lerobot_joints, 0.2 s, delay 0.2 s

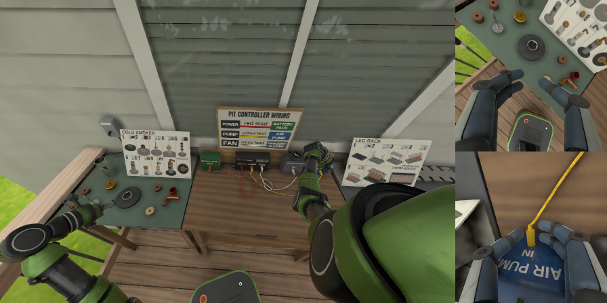R joints 43 36 55 -52 -73 -107, 471 -746 52, -10 -23 -97, 32 91 -25, 25, tips 0 -22 146, 12 20 147, -12 20 146. L joints 36 4 132 58 -105 92, 498 368 231, 57 8 -82, 30 -95 12, 23, tips 0 20 145, 12 -20 147, -12 -20 147. Torso joints 677. Base. Head -17 46. Camera 111 -25 824, 66 -21 -72, -30 -95 0
{"right_j1.pos": 43.3, "right_j2.pos": 36.5, "right_j3.pos": 55.2, "right_j4.pos": -51.8, "right_j5.pos": -72.6, "right_j6.pos": -106.5, "right_grip.pos": 19, "right_thumb_x.pos": 0.0, "right_thumb_y.pos": -21.5, "right_thumb_z.pos": 145.6, "right_index_x.pos": 11.5, "right_index_y.pos": 20.2, "right_index_z.pos": 146.7, "right_middle_x.pos": -11.5, "right_middle_y.pos": 20.1, "right_middle_z.pos": 146.5, "left_j1.pos": 36.5, "left_j2.pos": 3.9, "left_j3.pos": 131.6, "left_j4.pos": 57.6, "left_j5.pos": -105.0, "left_j6.pos": 92.3, "left_grip.pos": 18, "left_thumb_x.pos": 0.0, "left_thumb_y.pos": 20.5, "left_thumb_z.pos": 145.1, "left_index_x.pos": 11.5, "left_index_y.pos": -19.8, "left_index_z.pos": 146.6, "left_middle_x.pos": -11.5, "left_middle_y.pos": -19.8, "left_middle_z.pos": 146.6, "t1.pos": 677.2, "forward.pos": 0.0, "left.pos": 0.0, "turn_left.pos": 0.0, "pan.pos": -17.3, "tilt.pos": 45.9}

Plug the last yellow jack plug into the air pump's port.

{"right_j1.pos": 43.5, "right_j2.pos": 30.6, "right_j3.pos": 70.6, "right_j4.pos": -49.9, "right_j5.pos": -77.1, "right_j6.pos": -113.0, "right_grip.pos": 19, "right_thumb_x.pos": 0.0, "right_thumb_y.pos": -21.2, "right_thumb_z.pos": 145.5, "right_index_x.pos": 11.5, "right_index_y.pos": 19.9, "right_index_z.pos": 146.2, "right_middle_x.pos": -11.5, "right_middle_y.pos": 20.3, "right_middle_z.pos": 147.0, "left_j1.pos": 36.5, "left_j2.pos": 3.9, "left_j3.pos": 131.7, "left_j4.pos": 57.6, "left_j5.pos": -105.1, "left_j6.pos": 92.2, "left_grip.pos": 18, "left_thumb_x.pos": 0.0, "left_thumb_y.pos": 20.7, "left_thumb_z.pos": 145.2, "left_index_x.pos": 11.5, "left_index_y.pos": -20.0, "left_index_z.pos": 146.1, "left_middle_x.pos": -11.5, "left_middle_y.pos": -20.0, "left_middle_z.pos": 146.1, "t1.pos": 677.2, "forward.pos": 0.1, "left.pos": 0.0, "turn_left.pos": 0.0, "pan.pos": -17.3, "tilt.pos": 45.9}
